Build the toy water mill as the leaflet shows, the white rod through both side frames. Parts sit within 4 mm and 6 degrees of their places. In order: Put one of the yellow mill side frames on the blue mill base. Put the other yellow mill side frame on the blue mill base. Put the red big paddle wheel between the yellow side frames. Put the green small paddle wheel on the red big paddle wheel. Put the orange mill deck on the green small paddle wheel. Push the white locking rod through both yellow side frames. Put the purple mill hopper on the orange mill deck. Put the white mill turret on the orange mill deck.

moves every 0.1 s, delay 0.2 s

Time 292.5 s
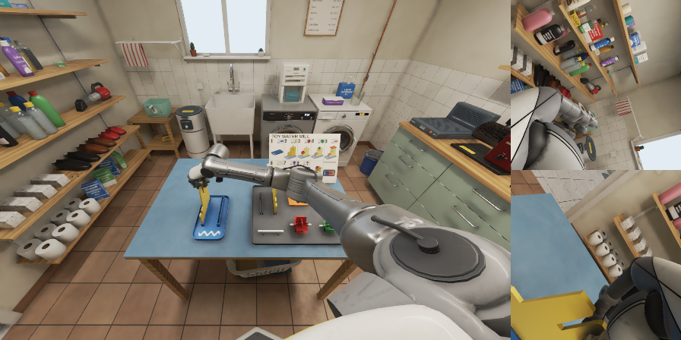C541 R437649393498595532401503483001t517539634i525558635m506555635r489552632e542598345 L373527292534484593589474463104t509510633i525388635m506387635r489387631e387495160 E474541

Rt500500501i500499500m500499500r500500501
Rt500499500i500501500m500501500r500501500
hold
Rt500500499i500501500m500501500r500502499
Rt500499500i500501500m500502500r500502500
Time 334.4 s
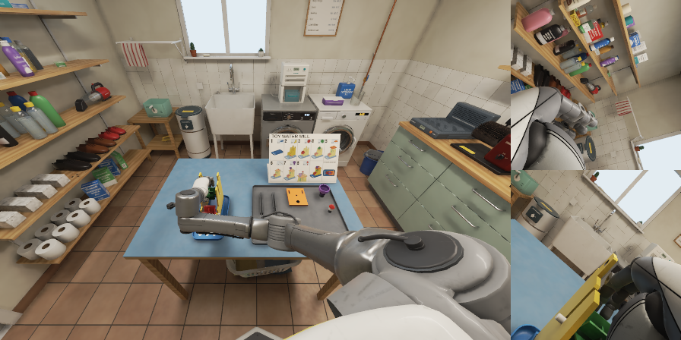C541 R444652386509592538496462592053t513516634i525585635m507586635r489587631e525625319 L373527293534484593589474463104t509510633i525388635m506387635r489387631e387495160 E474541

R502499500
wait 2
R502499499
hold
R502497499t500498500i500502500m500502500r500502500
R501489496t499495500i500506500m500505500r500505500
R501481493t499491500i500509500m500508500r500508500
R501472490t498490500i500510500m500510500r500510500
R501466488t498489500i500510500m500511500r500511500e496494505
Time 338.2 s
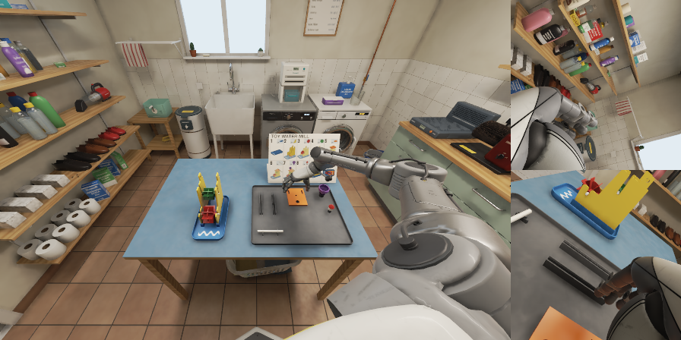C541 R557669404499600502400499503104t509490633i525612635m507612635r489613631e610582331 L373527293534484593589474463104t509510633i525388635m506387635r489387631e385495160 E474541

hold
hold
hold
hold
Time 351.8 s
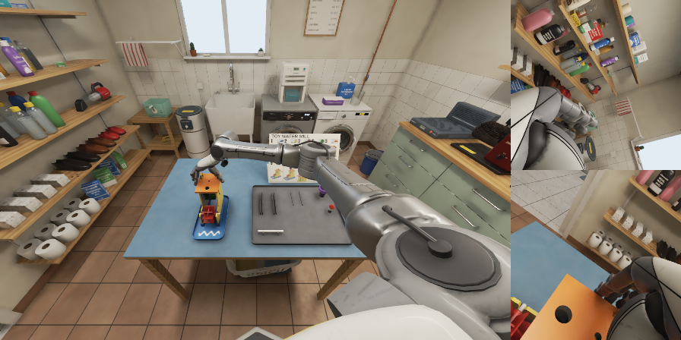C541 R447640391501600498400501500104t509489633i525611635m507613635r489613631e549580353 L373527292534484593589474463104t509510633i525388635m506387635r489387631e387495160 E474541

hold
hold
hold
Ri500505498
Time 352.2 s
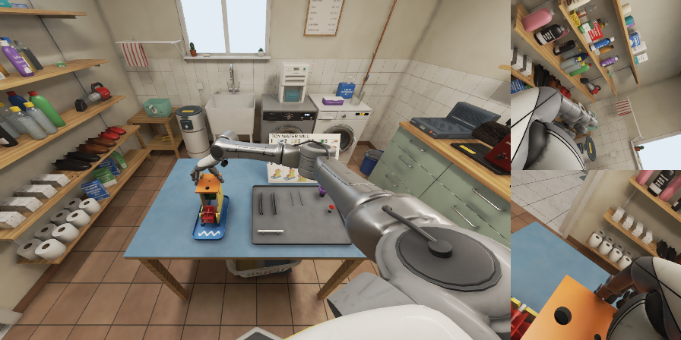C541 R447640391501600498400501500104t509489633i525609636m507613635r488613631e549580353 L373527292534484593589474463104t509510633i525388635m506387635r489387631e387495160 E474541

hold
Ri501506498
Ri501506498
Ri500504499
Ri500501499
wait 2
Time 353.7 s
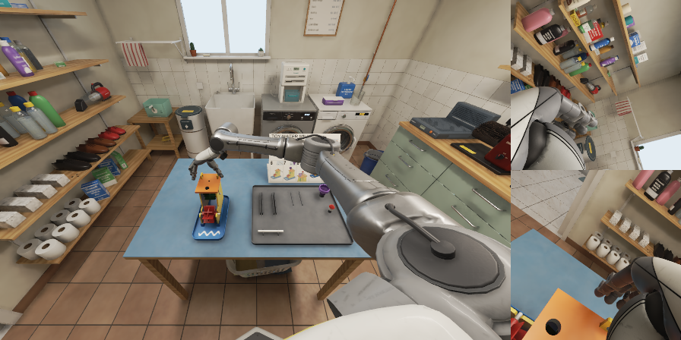C541 R448629390501600499400501500104t509490633i525612635m507613635r488613631e552575355 L373527292534484593589474463104t509510633i525388635m506387635r489387631e387495160 E474541

R542501462499501500500
R544507465498506501500
R544512469498511501500
R540516478497515502500
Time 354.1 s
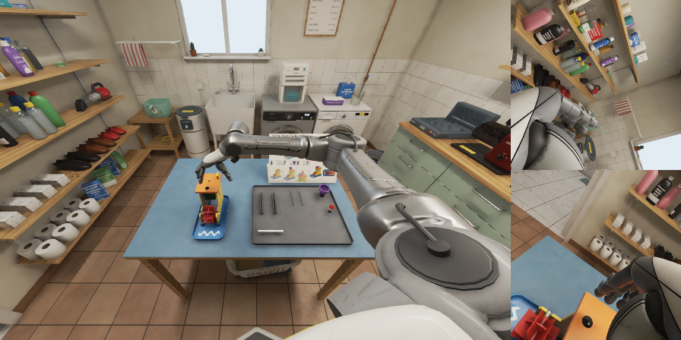C541 R461625377500600499400500501104t509490633i525612635m507613635r488613631e570573353 L373527292534484593589474463104t509510633i525388635m506387635r489387631e386495160 E474541

R535519486496517503500
R532520491496518502500
R531520492497519502500
R531519492498519502500
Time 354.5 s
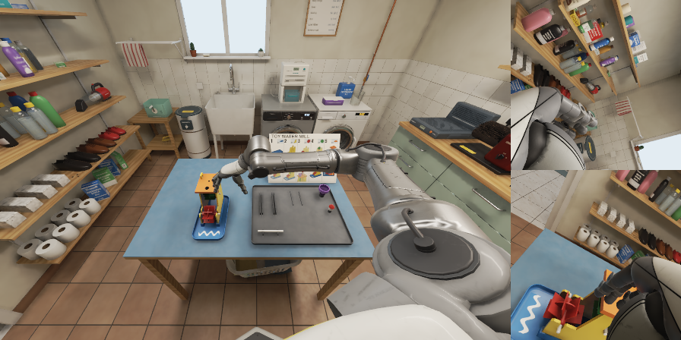C541 R477631367497600496402497521104t509490633i525612635m507613635r488613631e590578345 L373527292534484593589474463104t509510633i525388635m506387635r489387631e386495160 E474541

R532519492498519503500
R531519492497519503500
R531520492497519502500
R531519492498519502500
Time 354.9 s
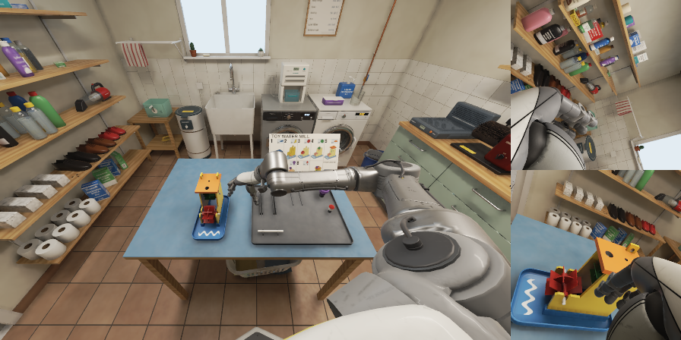C541 R488638365492600494411496544104t509490633i525612635m507613635r488613631e603586335 L373527293534484593589474463104t509510633i525388635m506387635r489387631e386495160 E474541

R531519492498519502500
R531519491498519502500
R530519491498519502500
R530519492497519503500
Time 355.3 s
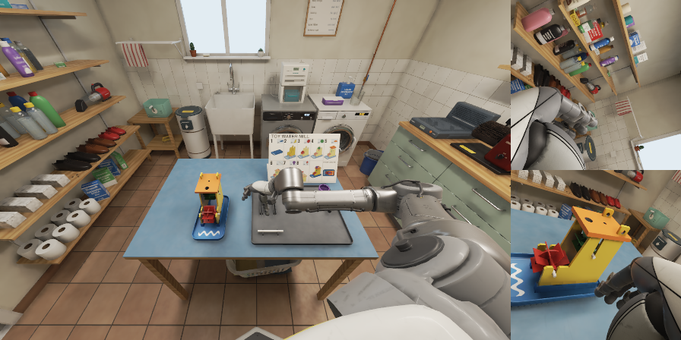C541 R503647361486599493429495570104t509490633i525612635m507613635r488613631e613594322 L373527293534484593589474463104t509510633i525388635m506387635r489387631e386495160 E474541

R530520492497519503500e515516467
R531520492498520502500e513515467
R531519492498520502500e511516466
R530519491498519502500
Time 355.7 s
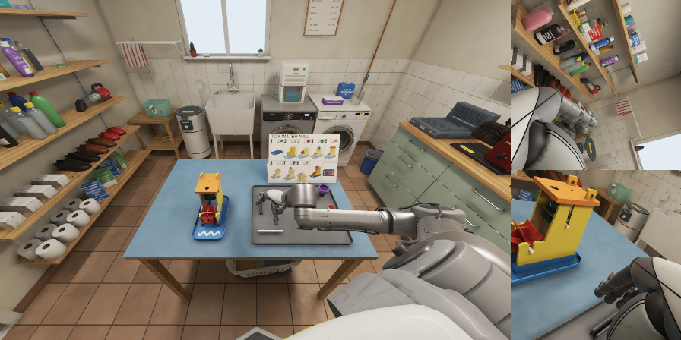C541 R515655358480598494452495587104t509490633i525612635m507613635r488613631e621601308 L373527293534484593589474463104t509510633i525388635m506387635r489387631e386495161 E474541

R530520491498519502500
R529519492498518502500
R527517493498517502500
R521513494498514501500
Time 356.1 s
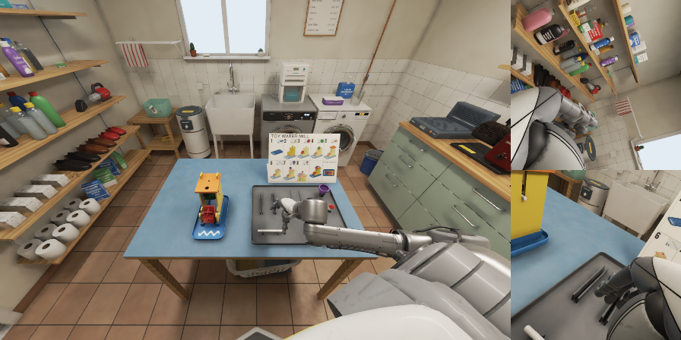C541 R527663355475597497479497598104t509490633i525612635m507613635r488613631e625607293 L373527293534484593589474463104t509510633i525388635m506387635r489387631e385495161 E474541

R515510495499510500500
R508505497
R502502499500501500500
hold
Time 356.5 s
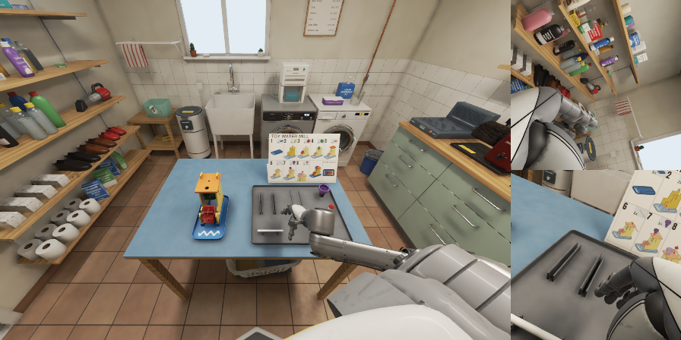C541 R536669353472596500499500600104t509490633i525612635m507613635r488613631e626612282 L372527293534484593589474463104t509510633i525388635m506387635r489387631e385495161 E474541

hold
R501499499
hold
Rm500499500
Ri497500500m499484499r500491501
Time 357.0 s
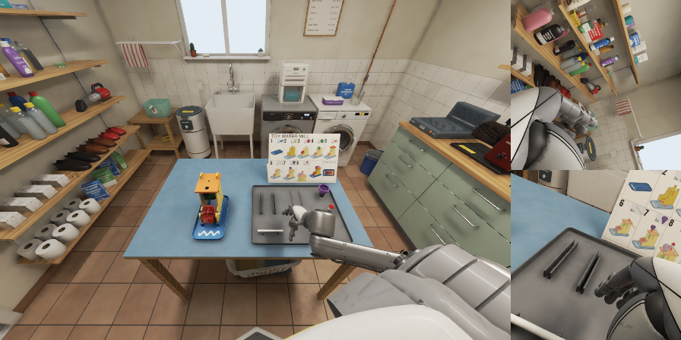C541 R537669353472596500500500600104t509490633i525612635m507613635r488613631e627612281 L372527293534484593589474463104t509510633i525388635m506387635r489387631e385495161 E474541

Ri494500500m498450483r499461495
Ri493500499m499443462r500435467
Ri495500499m501458450r501446446
Rm502483464r502475453
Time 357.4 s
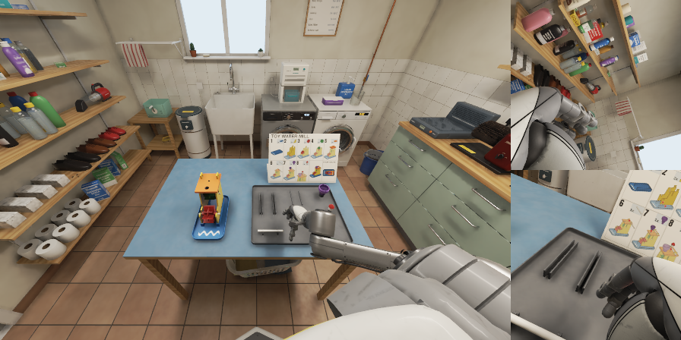C541 R537669353472596500500500600088t509490633i520612635m505575626r487584629e627612281 L372527293534484593589474463104t509510633i525388635m506387635r489387631e385495161 E474541

Rm501496484r501495477
Rm500499495r501499493
Rr500500495
R500500499t500504501i499493502r500501496
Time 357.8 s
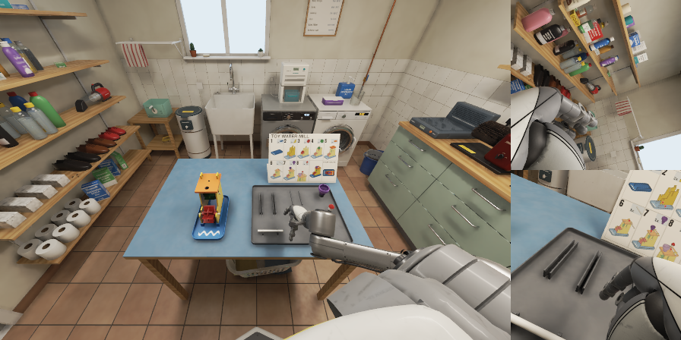C541 R537669353472596500500500600074t509490633i517612634m507547581r489543576e627612281 L372527293534484593589474463104t509510633i525388635m506387635r489387631e385495161 E474541

R498505500t501507501i499489502
R496512500t502510501i500487501
R495516500t502510500i500489500
R495517501t502510500i500490500e491509500
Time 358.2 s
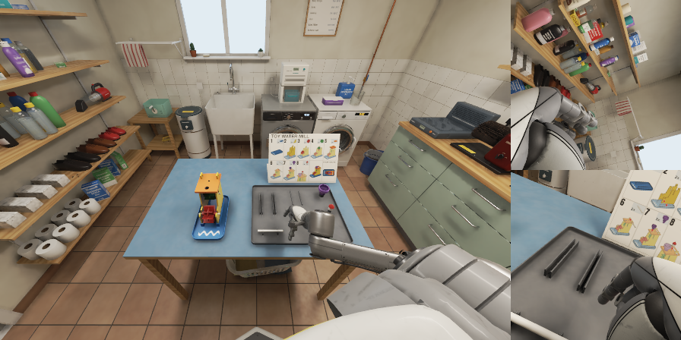C541 R536671353472596500500500600064t510495634i516603636m506547580r489543572e626613281 L372527293534484593589474463104t509510633i525388635m506387635r489387631e385495161 E474541

R496515501t502510500i500490500
R497513501t502510500i500490500
R498510500t502510500i500490500
R498508500t502510500i500490500
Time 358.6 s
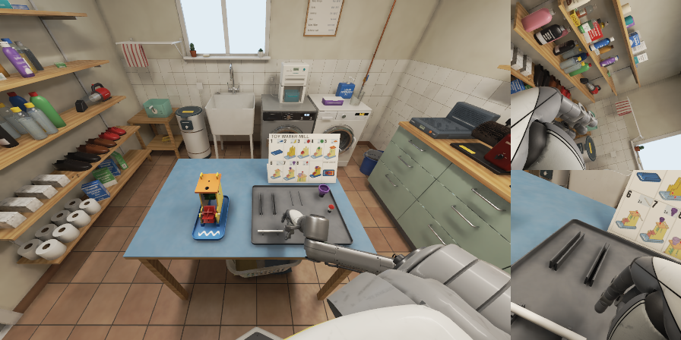C541 R534679354472596500500500600044t512508634i516589636m506547580r489543571e623617280 L372527293534484593589474463104t509510633i525388635m506387635r489387631e385495161 E474541

R498507500t502510500i500489500
R498506500t501508500i500494500
R500504500t501507500i500495500
Rt499500500i500495499
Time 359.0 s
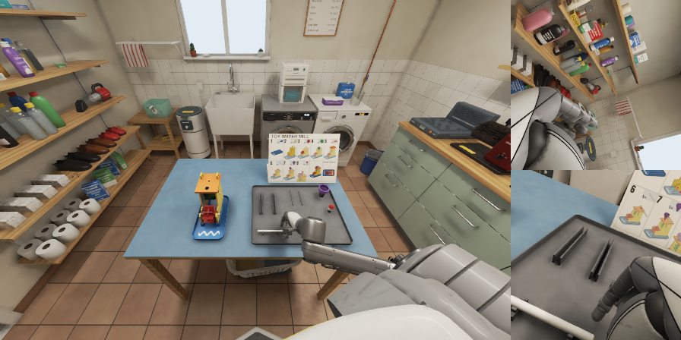C541 R533682354472596500500500600025t514521634i516577636m506547580r489543571e620620280 L373527293534484593589474463104t509510633i525388635m506387635r489387631e385495161 E474541

Rt500509498i501485497m500500498r500500498
Rt500501500i499500500m500501500r500500499
R500499499t500503501i499503501r500500501
Rt500501501i499502501r500500501
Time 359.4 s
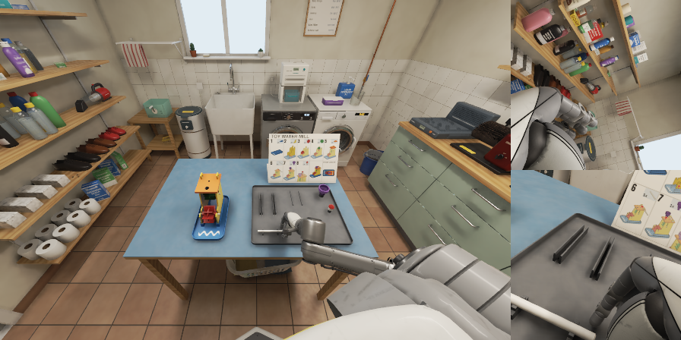C541 R533683354472596500500500600013t515528633i517566634m506547579r489543570e620620279 L372527293534484593589474463104t509510633i525388635m506387635r489387631e385495161 E474541

Rt500504500i500496500m500500501
Rt501506500i500495500
Rt501506500i501495500
Rt501505500i501495500
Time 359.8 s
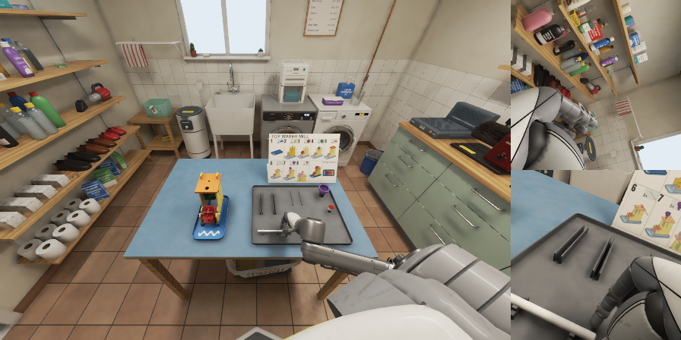C541 R533683354472596500500500600012t515530634i516569635m507547580r489543571e620620279 L372527293534484593589474463104t509510633i525388635m506387635r489387631e385495161 E474541

Rt501505500i501495500
Rt501504500i500495500
Rt501504500i500495500
Rt501505500i501494500
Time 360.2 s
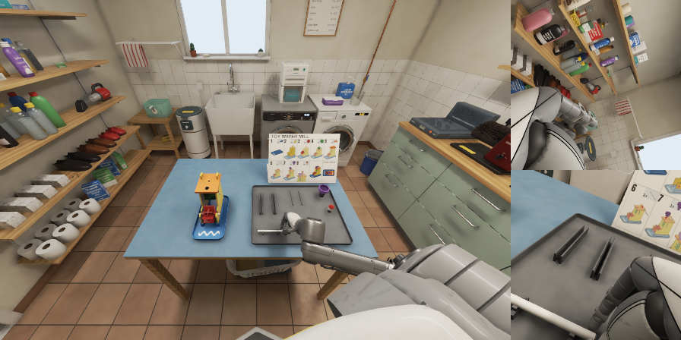C541 R533683354472596500500500600002t516537634i517563636m507547580r489543571e620620279 L372527293534484593589474463104t509510633i525388635m506387635r489387631e385495161 E474541

Rt500504498i501495498m500500499r500500499
Rt500507497i501493496m500500496r500500497
R501499499t501507497r500500497
R501496499t501509498i501492498m500500497r500500497
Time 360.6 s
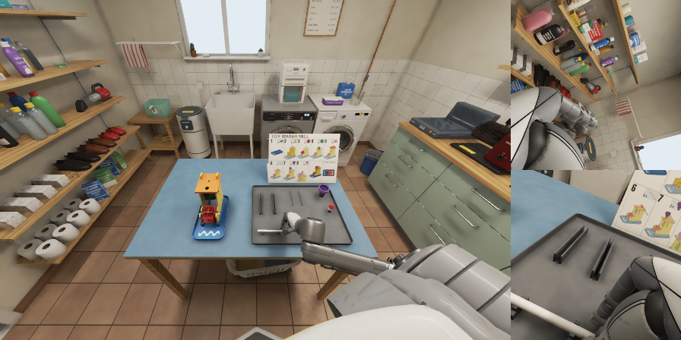C541 R533683354472596500500500600000t516538635i518560637m506547580r489543571e620620279 L372527293534484593589474463104t509510633i525388635m506387635r489387631e385495161 E474541

R501492499t501509498m500500497r500500497
R501490500t500508498m500500497r500500497
R500487500t501508498i502491497m500500497r500500497
R499479501t501508498m500500497r500501497
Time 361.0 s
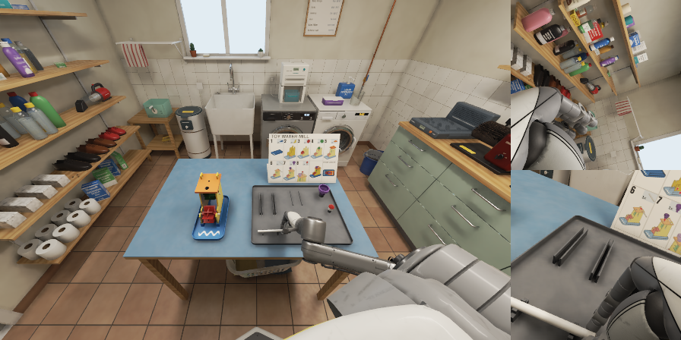C541 R533681354472596500500500600000t517539634i517560636m507547576r489544567e620620280 L372527293534484593589474463104t509510633i525388635m506387635r489387631e385495161 E474541

R497470505e505488517
R489466517t501509498m500500497r500501498e498490529
R480466529500500501500e488494539
R475467536e481496543
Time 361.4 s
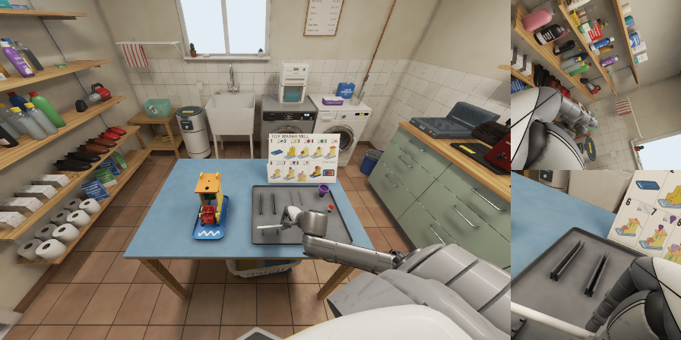C541 R532671356472596500500500600000t516538635i518560636m507548572r489544563e622616283 L372527293534484593589474463104t509510633i525388635m506387635r489387631e385495161 E474541

R474467537499501501500e478496543
R474467537500501502500e477495542
R474466537e475494541
R475466537500500501500e474492539
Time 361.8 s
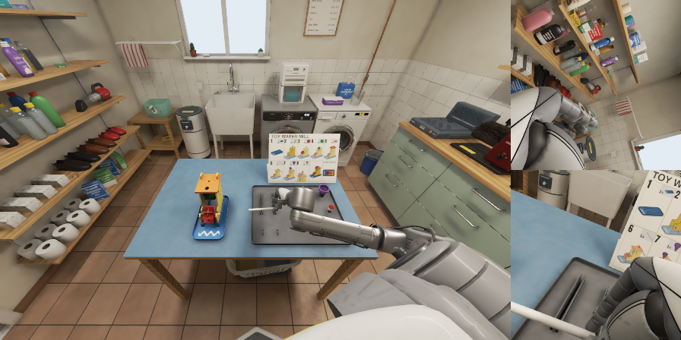C541 R521658371471596500501500600000t516538635i518560636m507548570r489545562e615615300 L372527293534484593589474463104t509510633i525388635m506387635r489387631e385495161 E474541

R475467537500500501500e472491538
R473468537501500501500e470490536
R471470535501500502500e468491534
R467477528
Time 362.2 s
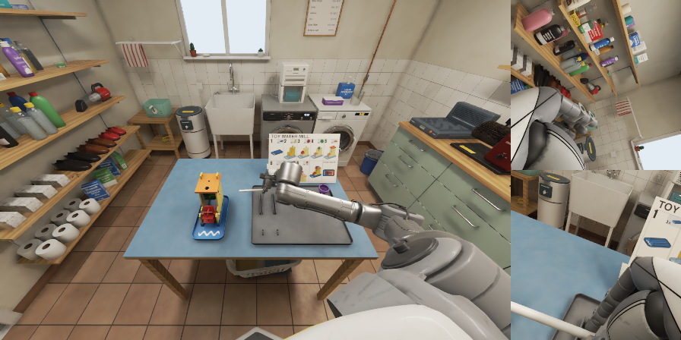C541 R510644387469595500501501600000t516538635i518560636m507548570r489545562e604611317 L373527293534484593589474463104t509510633i525388635m506387635r489387631e386495161 E474541

R463486521
R465494512
R474499504
R486501500
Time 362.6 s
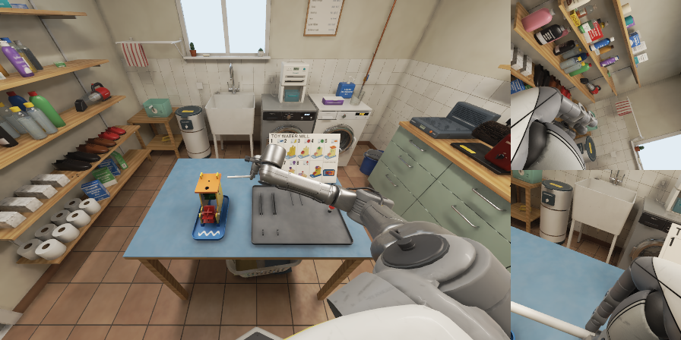C541 R495636398468595500501500600000t516538635i518560636m507548570r489545562e590609329 L373527293534484593589474463104t509510633i525388635m506387635r489387631e386495160 E474541

hold
hold
hold
R501499499500502501500
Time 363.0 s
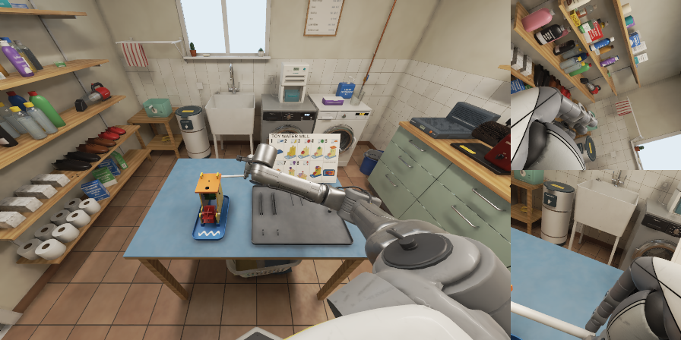C541 R490636399468595500501500600000t516538635i518560636m507548570r489545562e583610332 L373527292534484593589474463104t509510633i525388635m506387635r489387631e386495160 E474541

R499500499500504500500
R498500499500504500500
R496500499500503500500
R493500499
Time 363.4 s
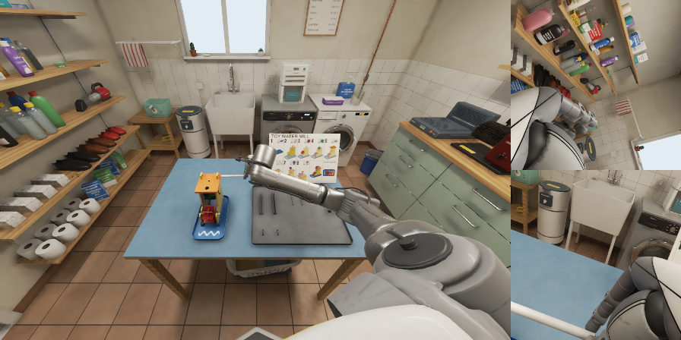C541 R490637399468595501504500600000t516538635i518560636m507548570r489545562e582611331 L373527293534484593589474463104t509510633i525388635m506387635r489387631e386495160 E474541

R492500499
R492499499
R493499499
hold
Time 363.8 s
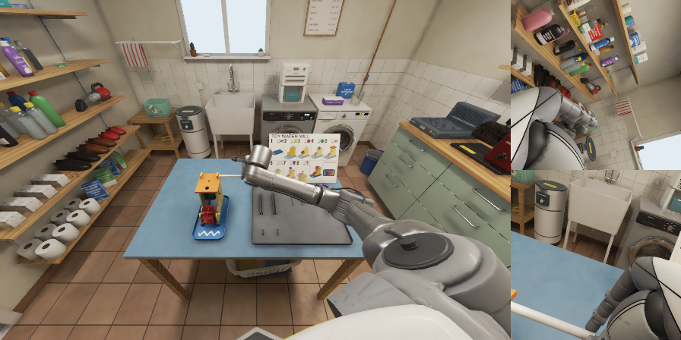C541 R487637399467595502506500600000t516538635i518560636m507548570r489545562e579612332 L373527292534484593589474463104t509510633i525388635m506387635r489387631e386495160 E474541

hold
hold
R493499499
R485499499
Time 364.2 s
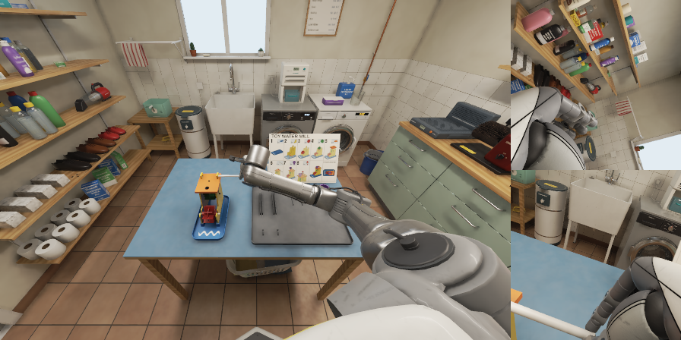C541 R485637399468595502506500600000t516538635i518560636m507548570r489545562e577612332 L373527292534484593589474463104t509510633i525388635m506387635r489387631e386495160 E474541

R479499499e480498507
R477499499
R477499499
R479499499
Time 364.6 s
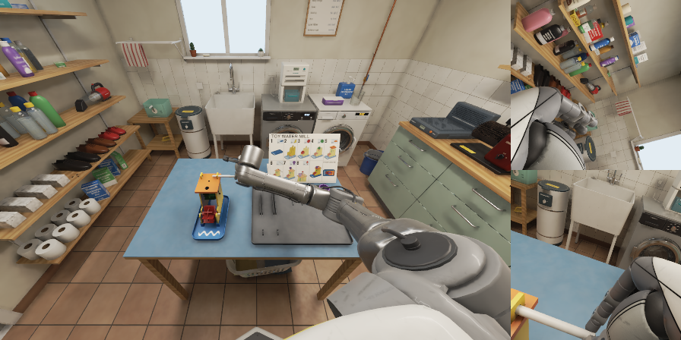C541 R479637399467595502506500600000t516538635i518560636m507548570r489545562e572612334 L373527293534484593589474463104t509510633i525388635m506387635r489387631e386495160 E474541

R482498499
R485499499
R490500499
R494500499
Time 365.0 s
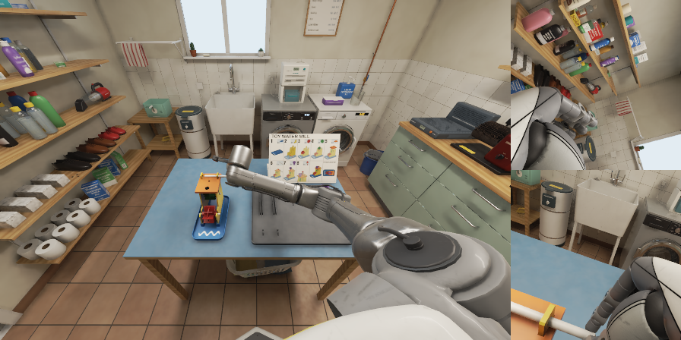C541 R470637399468595502506500600000t516538635i518560636m507548570r489545562e564612336 L373527292534484593589474463104t509510633i525388635m506387635r489387631e386495160 E474541

R497499499
R498499500
Rt503509497i501493498r500501500
hold
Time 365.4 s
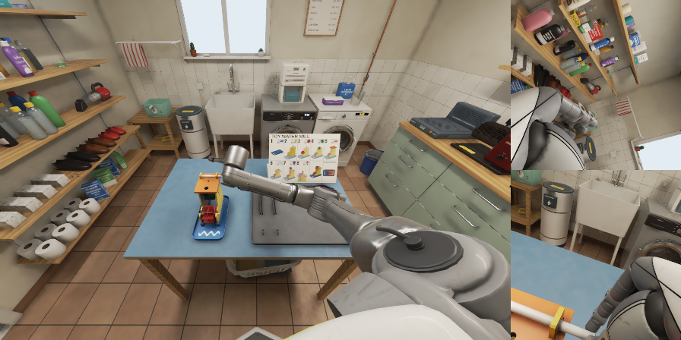C541 R466637399468595502506500600000t516538635i518560636m507548570r489545562e560612336 L373527292534484593589474463104t509510633i525388635m506387635r489387631e386495160 E474541

R501499499
hold
hold
R499499499
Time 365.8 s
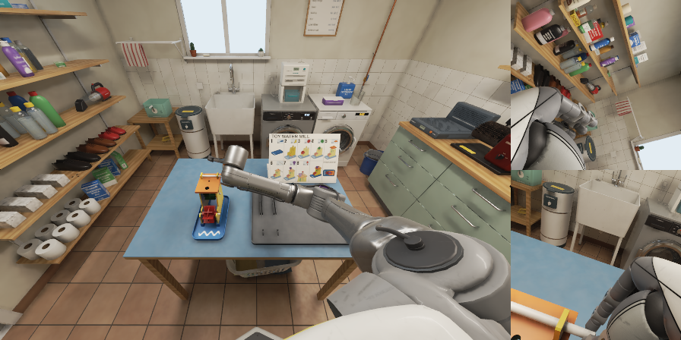C541 R466637399468595502506500600000t517540634i518561636m507548570r489546562e560612336 L373527292534484593589474463104t509510633i525388635m506387635r489387631e386495160 E474541

R496499499t502507498i500491497
R493499499500500499500t502507498
R493499499t503507498
R494499499t503508498
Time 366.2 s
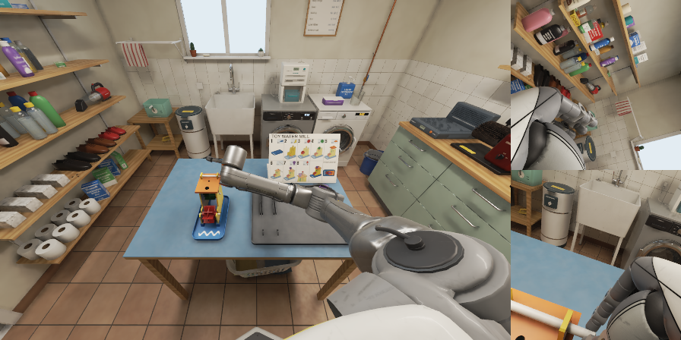C541 R465637399468595502506500600000t517540634i518561636m507548570r489546562e558612336 L373527292534484593589474463104t509510633i525388635m506387635r489387631e386495160 E474541

R495499500
R497499500
hold
hold
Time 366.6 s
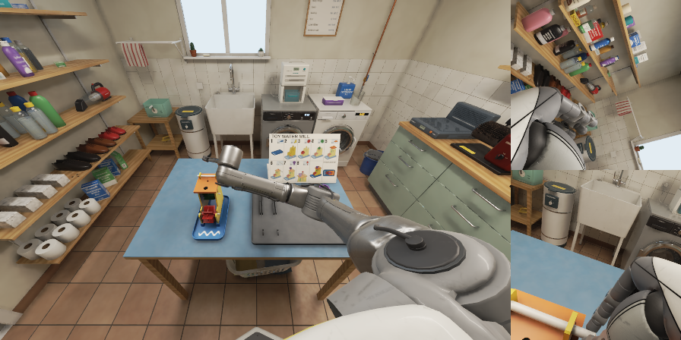C541 R462637399469595502506500600000t517539634i517561636m507548570r489546562e555612337 L373527292534484593589474463104t509510633i525388635m506387635r489387631e386495160 E474541

R501499499
R499499499
R498499499
R498500499
R498499499
R499499500
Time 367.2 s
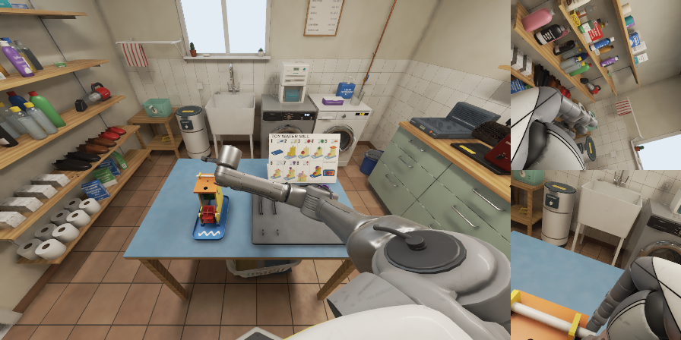C541 R460637399468595502506500600000t517539634i517561636m507548570r489546562e554612337 L373527292534484593589474463104t509510633i525388635m506387635r489387631e386495160 E474541

hold
hold
hold
R503499499
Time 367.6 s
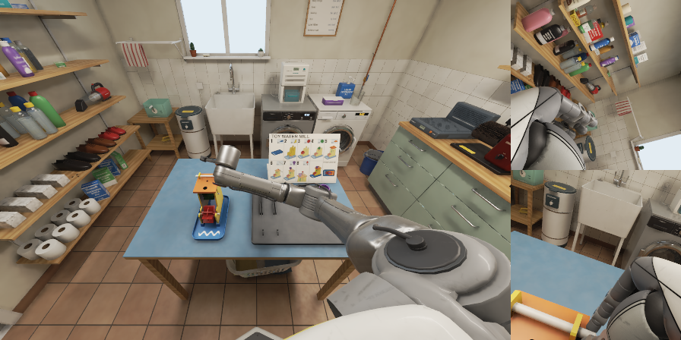C541 R459637399469595502506500600000t517539634i517561636m507548570r489546562e553612337 L373527292534484593589474463104t509510633i525388635m506387635r489387631e386495160 E474541

R504499499e503498502
R505500500e504498502
R505499500
R504499499
hold
